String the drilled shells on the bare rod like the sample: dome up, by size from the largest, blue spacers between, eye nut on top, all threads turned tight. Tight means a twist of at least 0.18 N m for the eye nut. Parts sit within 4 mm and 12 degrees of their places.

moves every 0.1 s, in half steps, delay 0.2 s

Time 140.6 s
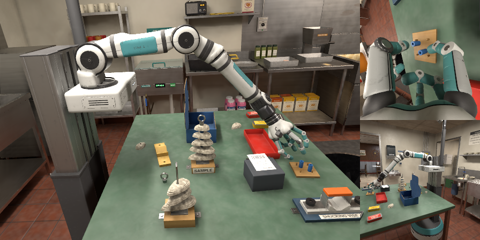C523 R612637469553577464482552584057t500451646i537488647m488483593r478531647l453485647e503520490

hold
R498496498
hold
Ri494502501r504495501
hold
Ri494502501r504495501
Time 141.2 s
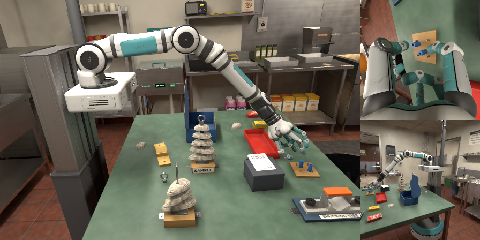C523 R612637468553577464482552584057t500451646i537488647m488483593r478531647l453485647e503520489

Ri493503500r504494500
Ri492503500r505493500
Ri491503499r505492499
hold
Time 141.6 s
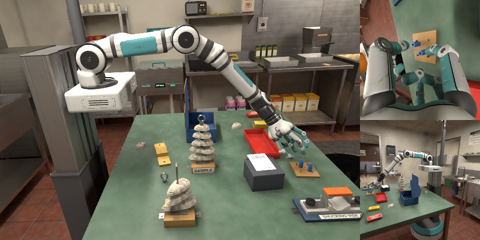C523 R612636468553577464482552584052t500451646i531490648m488483593r482526648l453485647e503520489

hold
hold
hold
R509514491
R521528484
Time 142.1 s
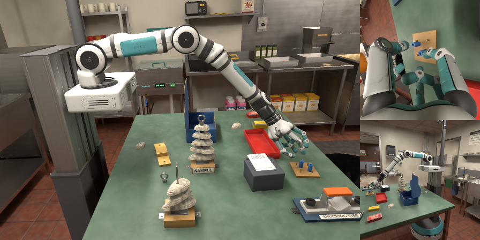C523 R612637468553577464482552584046t500451646i522493647m488483593r486518647l453485647e503520489

R521534482500498500500
R519528486
R515522489
R509518491
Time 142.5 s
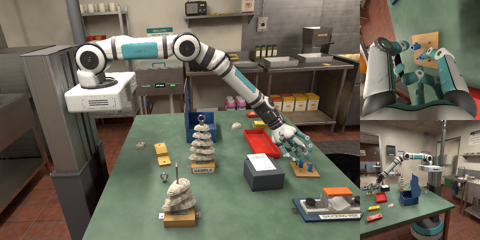C523 R615641466553577464482552584046t500451646i522493647m488483593r486518647l453485647e504529488

R504510494
hold
hold
hold
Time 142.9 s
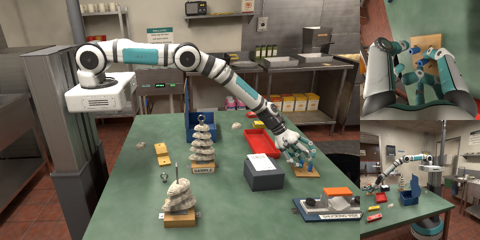C523 R619646464553577464481552583046t500451646i522493647m488483593r487518647l453485647e504537487

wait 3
R498496500
hold
hold
R496498498
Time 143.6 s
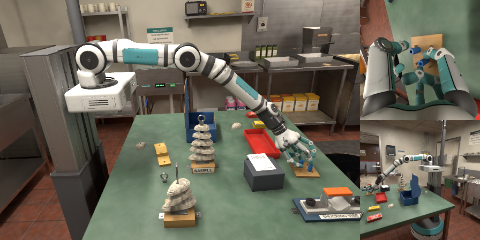C523 R619646464553577464481552583046t500451646i522493647m488483593r487518647l453485647e504537487

hold
Ri494502500r504495500
Ri488504494r508490494
Ri487504494r508489494
Ri487504493r508489493
Ri488504493r507490493
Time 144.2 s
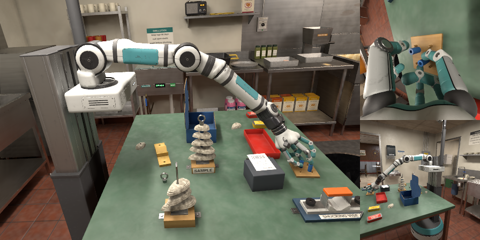C523 R619646464553577464481552583041t500451646i515495645m488483593r491512645l453485647e504537487

Ri488505492r509491492
Ri489506492
Ri490507493
hold
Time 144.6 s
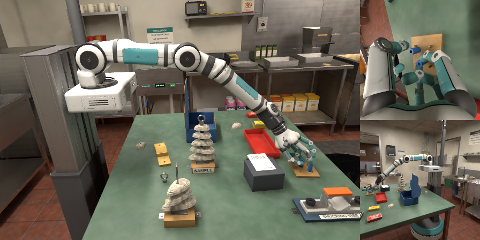C523 R619646464553577464481552583039t500451646i512494643m488483593r491509643l453485647e504537487

hold
R496474498
R492450497
R473430488500504498500
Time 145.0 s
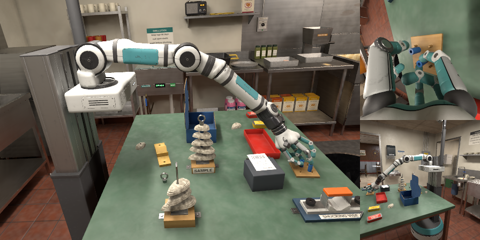C523 R619646464553577464481552583040t500451646i512494643m488483593r491509643l453485647e504537487

R450426478500510500500
R427430468500514500500
R409444459500518500500
R398454456500522502500
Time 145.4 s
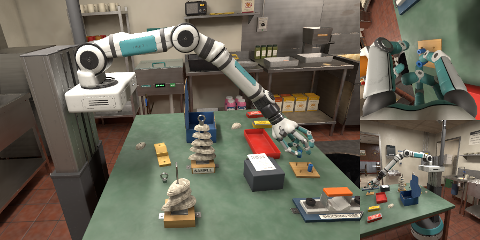C523 R612631461552576462486552584040t500451646i512494643m488483593r491509643l453485647e503519487

R396462454500526502500
R396466454500528500500
R394466454500528500500
R394466454500530502500
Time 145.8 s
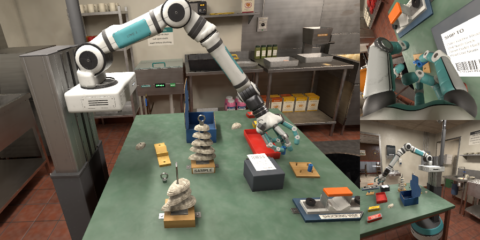C523 R590621452545576454500552585040t500451646i512494643m488483593r491509643l453485647e496497484

R396466454500532502500
R396466452500532502500
R396466452500532502500
R396466454500532502500
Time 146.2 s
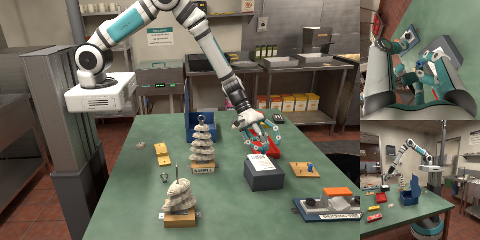C523 R567614442534576445519552584040t500451646i512494643m488483593r491509643l453485647e489483482

R396466454498532502500
R396466452498532500500
R396466452500530500500
R396464454500530502500
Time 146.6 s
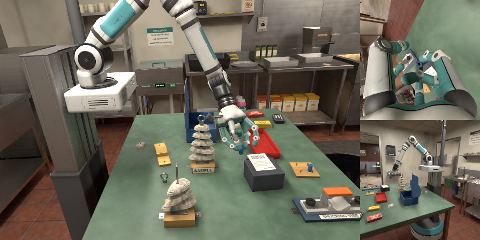C523 R547607434522577439535552578040t500451646i512494643m488483593r491509643l453485647e480472479

R398464454500528502500
R398466454500526502500
R398466454500526502500
R404468457498522500500
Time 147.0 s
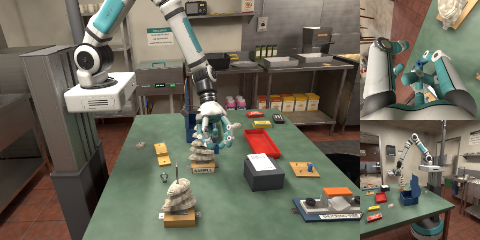C523 R521599423507577436553551568040t500451646i512494643m488483593r491509643l453485647e469463475

R415472463498516500500
R436478471500512502500
R458486481500508502500
R479494492
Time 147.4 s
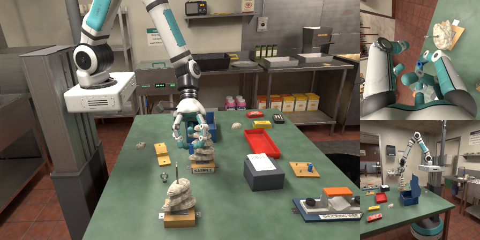C523 R501592414498577436562552559040t500451646i512494643m488483593r491509643l453485647e457456473

R494498498500502500500
hold
hold
hold
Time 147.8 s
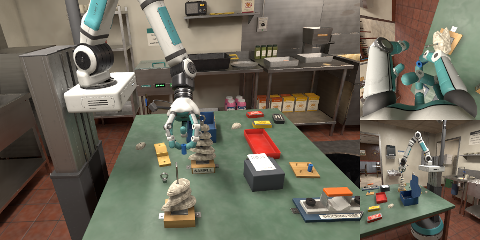C523 R497591413496577436564552557040t500451646i512494643m488483593r491509643l453485647e454454472

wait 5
R481500483
R463502469
R464510473
R477518484
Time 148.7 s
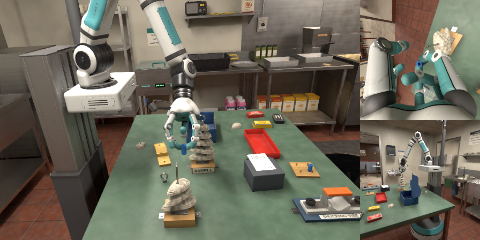C523 R496591412495577436563552557040t500451646i512494643m488483593r491509643l453485647e453454471

R489522493
R496520498
R498512500
hold
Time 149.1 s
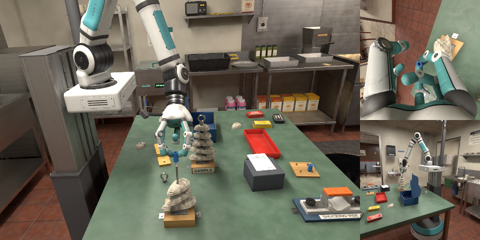C523 R491594407496577436564552557040t500451646i512494643m488483593r491509643l453485647e454455468

R498498500
hold
hold
hold
R498520500
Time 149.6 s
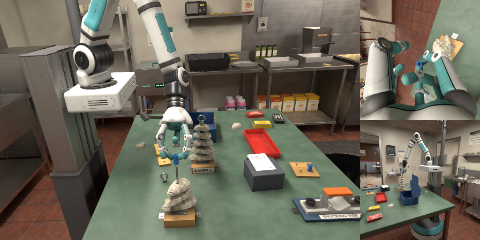C523 R491596407495577436564552557040t500451646i512494643m488483593r491509643l453485647e455456467

R498542500
R500550498
R498550498
R498546500
